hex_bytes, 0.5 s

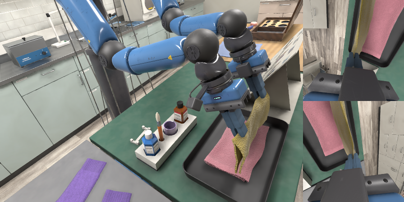R 166 338 327, 35 89 -29, 68 -46 -57, 4. L 281 337 468, 35 89 -29, -68 46 57, 4. Base. Camera 507, -9 56 83, 99 15 0

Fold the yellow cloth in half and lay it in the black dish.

77272DA737EA816808FFF8888D8A6980B7FF7F2F8E800800800
